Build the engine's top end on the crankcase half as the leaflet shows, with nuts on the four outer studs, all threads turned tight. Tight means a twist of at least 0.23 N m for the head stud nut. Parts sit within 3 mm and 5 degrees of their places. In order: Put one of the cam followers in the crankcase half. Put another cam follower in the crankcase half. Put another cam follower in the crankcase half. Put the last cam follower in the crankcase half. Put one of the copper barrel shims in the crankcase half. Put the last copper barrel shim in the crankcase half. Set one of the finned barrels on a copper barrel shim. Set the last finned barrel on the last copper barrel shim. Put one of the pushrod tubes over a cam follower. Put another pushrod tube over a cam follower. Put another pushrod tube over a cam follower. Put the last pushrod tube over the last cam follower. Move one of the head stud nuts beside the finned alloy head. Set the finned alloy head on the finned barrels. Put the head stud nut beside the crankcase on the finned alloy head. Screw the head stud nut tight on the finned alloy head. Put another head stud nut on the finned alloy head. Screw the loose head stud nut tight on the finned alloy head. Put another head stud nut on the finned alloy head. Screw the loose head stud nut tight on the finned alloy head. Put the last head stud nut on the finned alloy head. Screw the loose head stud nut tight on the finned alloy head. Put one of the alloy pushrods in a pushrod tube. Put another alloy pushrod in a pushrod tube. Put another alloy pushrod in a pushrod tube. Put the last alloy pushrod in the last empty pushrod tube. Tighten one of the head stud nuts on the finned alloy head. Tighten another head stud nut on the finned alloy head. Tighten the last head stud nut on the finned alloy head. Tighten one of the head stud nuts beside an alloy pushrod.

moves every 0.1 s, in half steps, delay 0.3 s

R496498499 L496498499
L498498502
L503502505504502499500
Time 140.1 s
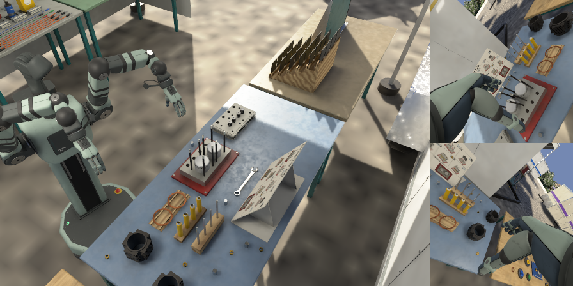C548 R380748457499600500567500425080t513490603i518589604m503590605r489590602e299707477 L446765548500600499434501575081t513510603i518411604m503411605r489410602e374705549

R498500502 L511508510509504497500e510502504
L518514515515506496500e511502508
L527516521521510497500e516502511
L534520526525514496500e522504514
L540522529529516495500e526506514
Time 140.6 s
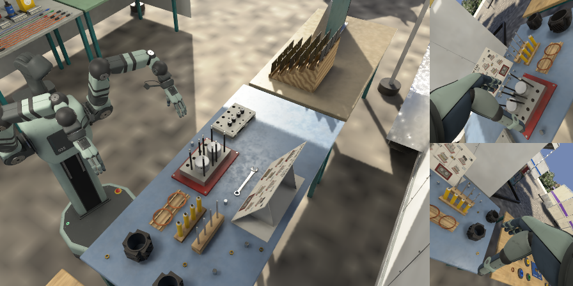C548 R380748457499600500567500425080t513490603i518589604m503590605r489590602e299707477 L448766550501600504436498577081t513510603i518411604m503411605r489410602e376706550

L545522532533518495500e528508515
L549520533533520497500e531510519
L552518531533520497500e535512522
L552514531533522499500e535514522
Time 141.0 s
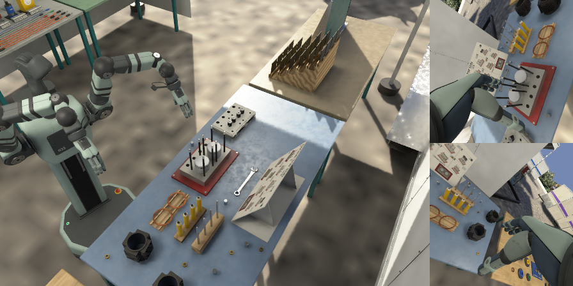C548 R381748457499600500567500425080t513490603i518589604m503590605r489590602e299707477 L457771557505597524444483581081t513510603i518411604m503411605r489410602e381707553

L548510526532522501500e536516524
L545506522528522503500e536518526
L539500519523520506500e538520527
L532498515517520509500e538522527
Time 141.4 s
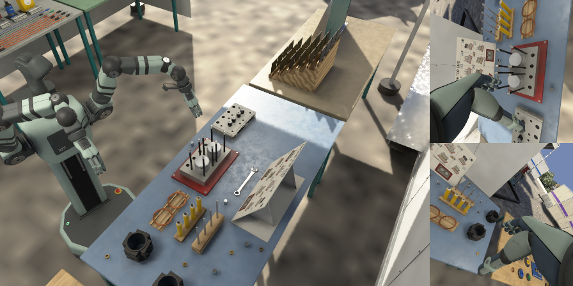C548 R381748457499600500567500425080t513490603i518589604m503590605r489590602e299707477 L469775564511588546458462583081t513510603i518411604m503411605r489410602e389710559

L522496512510518512500e536524528
L513496508504516513500e534526528
L504494503498514514500e532528528
L496492499489514516500
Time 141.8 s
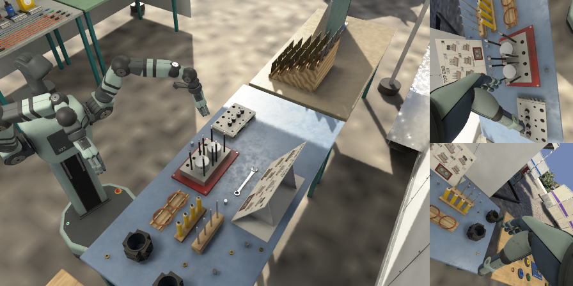C548 R381748457499600500567500425080t513490603i518589604m503590605r489590602e299707477 L478776569514581557474448581081t513510603i518411604m503410605r489410602e396714566

L489492494481514517500e530528527
L483494493477512516500e530530525
L480492488473510516500e527528523
L478490486469508513500e525528520
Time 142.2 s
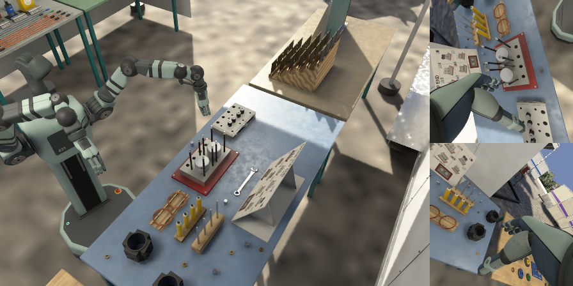C548 R381748457499600500567500425080t513490603i518589604m503590605r489590602e299707477 L480775569511585551490450586081t513510603i518411604m503411605r489410602e402720572

L476488486468506511500e521526520
L478488486468506509500e519524517
L482486487468506507500e516522513
L484486487471504505500e514520511
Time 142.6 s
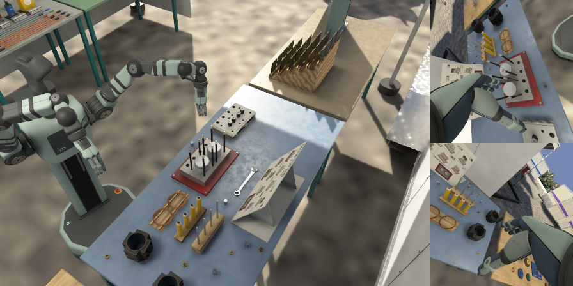C548 R381748457499600500567500425080t513490603i518589604m503590605r489590602e299707477 L476773565504595530502470595081t513510603i518411604m503410605r489410602e407725578

L486488489477502502500e513518508
L489490492482500501500e509514506
L491492494488500502500e508510503
Le504506499
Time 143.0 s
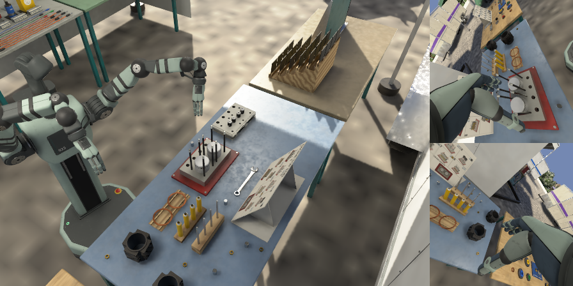C548 R381748457499600500567500425080t513490603i518589604m503590605r489590602e299707477 L472771561501600508506492600081t513510603i518411604m503411605r489410602e409729581

L494498499498500500500
hold
hold
hold
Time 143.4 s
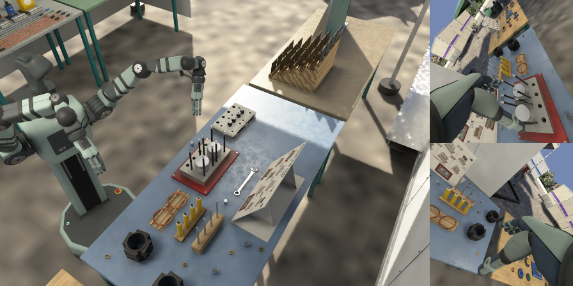C548 R381748457499600500567500425080t513490603i518589604m503590605r489590602e299707477 L471770560500600500506500600081t513510603i518411604m503411605r489410602e410730582

hold
L496498501
L494496501
L492496501
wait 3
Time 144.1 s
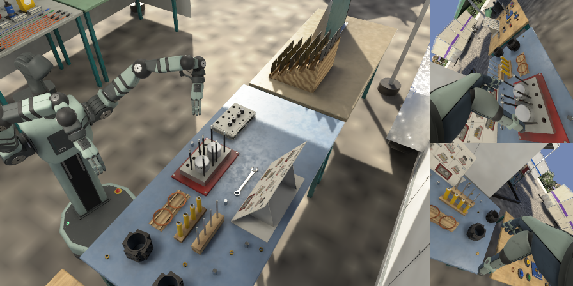C548 R381748457499600500567500425080t513490603i518589604m503590605r489590602e299707477 L471770560500600500506500600081t513510603i518411604m503411605r489410602e409729583

hold
Lr500503501
Li501500500m501500500r500520500
Li502500500r501549484
Lm502500500r502551462
Lr502533458
hold
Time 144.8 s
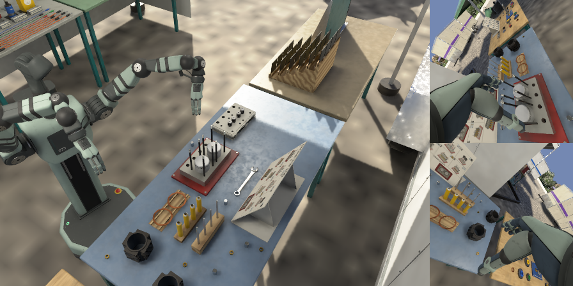C548 R381748457499600500567500425080t513490603i518589604m503590605r489590602e299707477 L471770560500600500506500600081t513510603i518411604m504411605r489423603e409729583

hold
Lr500501495
R496498501 L496496499r500500496
R496490501e502490500 L496488499e505492493
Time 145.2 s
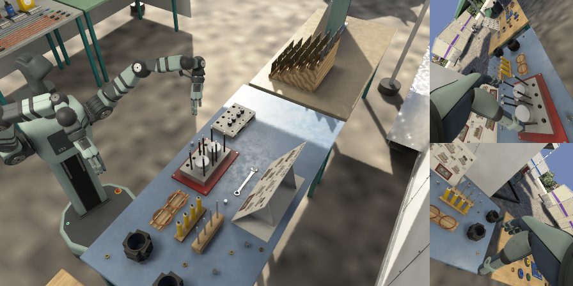C548 R381748457499600500567500425080t513490603i518589604m503590605r489590602e299707477 L471770560500600500506500600081t513511603i520411604m505411605r491467561e409729583

R496476499e504476499 L496476499r500499498e505480495
R496462499e504466499 L496462499e503466496
R496452501e505460505 L496452501e501460494
R496446501e505458509 L496446501e501458492
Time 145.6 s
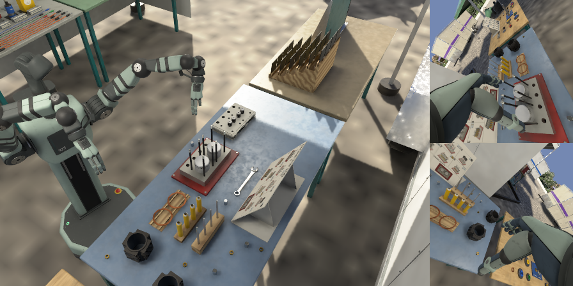C548 R381746457499600500567500425080t513490603i518589604m503590605r489590602e298705477 L471768560500600500506500600081t513511603i520411604m505411605r491467556e409727582

R496452499e505460505 L496452501e501460494
R496458499e506462501 L496456501e503462496
R496460499e504462501 L496458499e502462498
R496460499e504462501 L496460499e502462498
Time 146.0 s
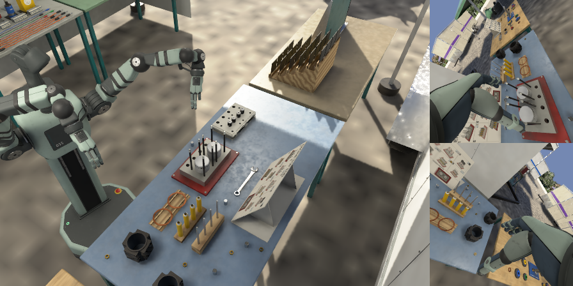C548 R380735457499600500567500425080t513490603i518589604m503590605r489590602e299695478 L471757560500600500506500600081t513511603i520411604m505411605r491466555e409717581

R496458499e504462501 L496460501e502464498
R496460501e504462501 L496458501e503464496
R496462501e504462501 L496460499e503464496
R496460499e504462501 L496460499e502464498
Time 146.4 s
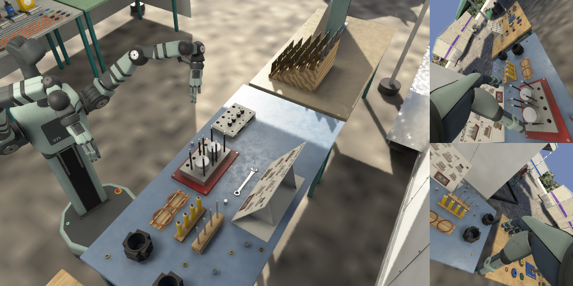C548 R381726457499600500567500425080t513490603i518589604m503590605r489590602e299686478 L471748560500600500506500600081t513511603i520411604m505411605r491466555e409708581

R496466499e503462496 L496468501e504466501
R496480501e501470492 L496480501e506474503
L496492499e504490501
Le502500498
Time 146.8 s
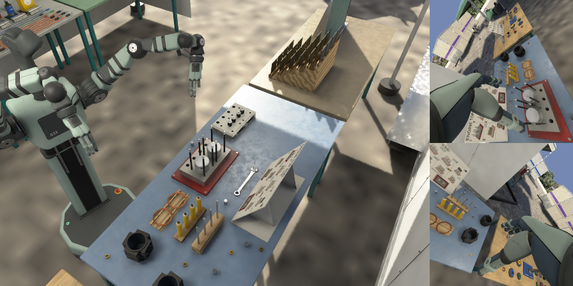C548 R381718457499600500567500425080t513490603i518589604m503590605r489590602e299677478 L471740560500600500506500600081t513511603i520411604m505411605r491466555e409699582

hold
hold
hold
L499522504499500504500t500497501i500505501m500503500
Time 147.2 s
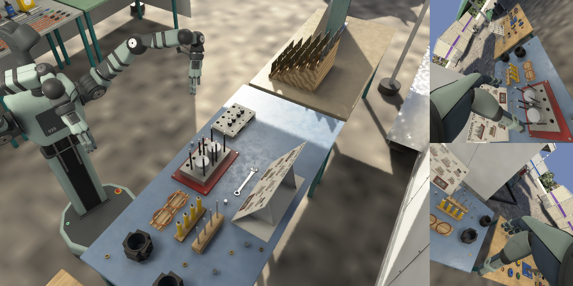C548 R381716457499600500567500425080t513490603i518589604m503590605r489590602e298676477 L471738560500600500506500600081t513511603i520411604m505411605r491466555e410698582

L505552507501500508500t500494501i500509501m500506500
L512578510500500510500t500491501i500511501m500509500
L516594511500500512500t500490500i500511500m500510500
L516600511500500514500t500489500i500511500m500511500e537566494
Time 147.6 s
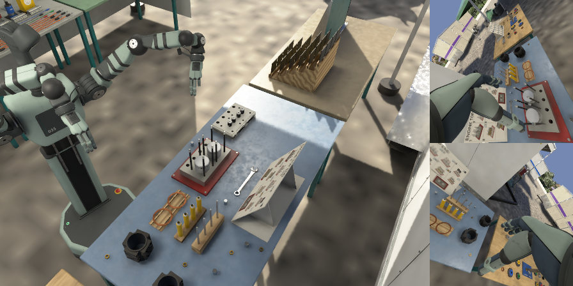C548 R380716457499600500567500425080t513490603i518589604m503590605r489590602e298676477 L472744561497600500506500600081t513508604i520416605m505413605r491466555e412701583

L514600512498500514500t500489500i500511500m500511500e536572490
L510600512498500514500t500489500i500511500m500511500
L506600513500500512500t500489500i500505500m500511500
L497602516501500508500t500491500i500505500m500505500
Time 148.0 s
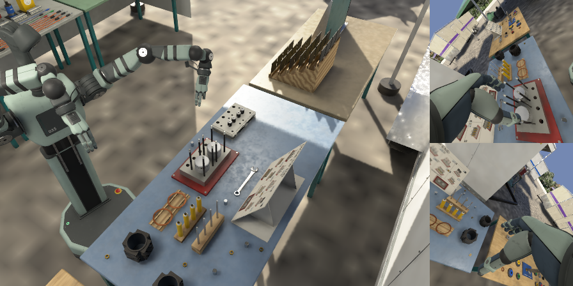C548 R381716457499600500567500425080t513490603i518589604m503590605r489590602e298676477 L476766563486599499507502600054t513495604i520430606m505426605r491466555e419714583

L489602516497498504500t500497500m500505500
L479600519496498489500t500497500m500504500
L468596519496498475500t500498500i500502500m500503500
R494498501 L456592519497500469500t501489498i500506499m500506499r500500498
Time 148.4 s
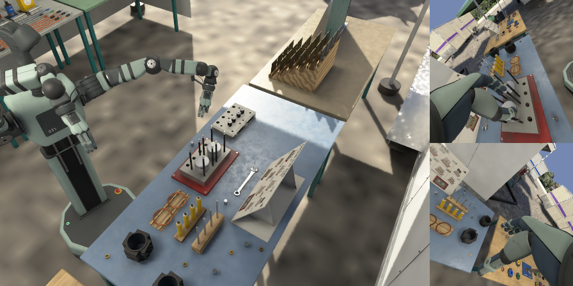C548 R381716457499600500567500425080t513490603i518589604m503590605r489590602e298676477 L476790566478598499506503600035t513484605i520438606m505436605r491466555e423728586

L448592518497500467500t500499500i500501500m500501500r500501500
L445594513497500469500i500499500m500499500r500500501e436632591
L445596511497500471500r500500501e427626573
L456594519500498476500e433588552
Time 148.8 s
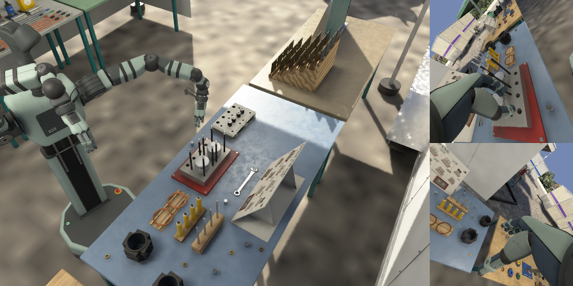C548 R380716458499600500567500425080t513490603i518589604m503590605r489590602e298676477 L469811570500600495506505600024t513478604i520442605m505441605r491466554e413741609

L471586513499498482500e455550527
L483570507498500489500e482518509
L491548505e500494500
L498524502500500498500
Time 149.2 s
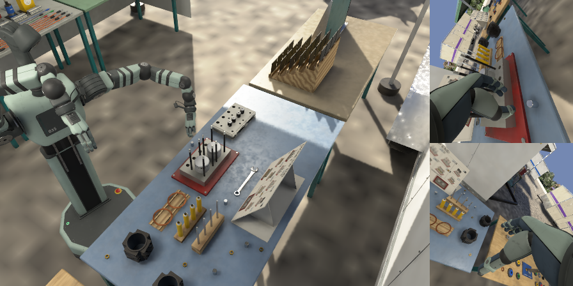C548 R380716457499600500567500425080t513490603i518589604m503590605r489590602e298676477 L461832572518598494506505600031t513482605i520439605m505439605r491466556e400762620

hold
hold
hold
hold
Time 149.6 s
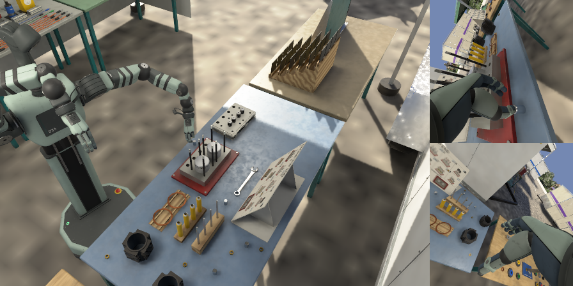C548 R381716457499600500567501425080t513490603i518589604m503590605r489590602e299676477 L461840573520598493507505600031t513482605i520439605m505439605r491466556e400762620

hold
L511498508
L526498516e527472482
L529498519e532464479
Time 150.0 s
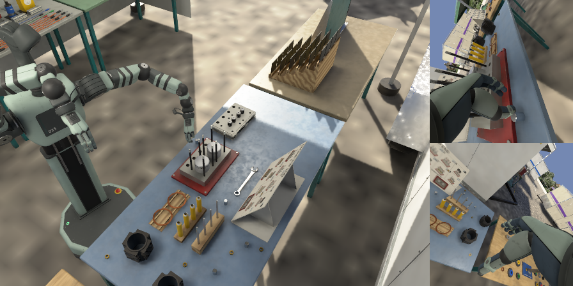C548 R380716457499600500567500425080t513490603i518589604m503590605r489590602e298676477 L461839573520598493507505600031t513482605i520439605m505439605r491466556e400762621

L523498518e526472480
L512496510e512484488
L501496504
hold
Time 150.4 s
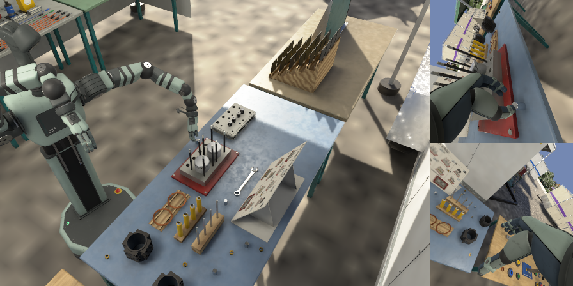C548 R381716457499600500567500425080t513490603i518589604m503590605r489590602e298676477 L467840577520598493507506600031t513482605i520439605m505439605r491466556e406756617

hold
hold
hold
hold
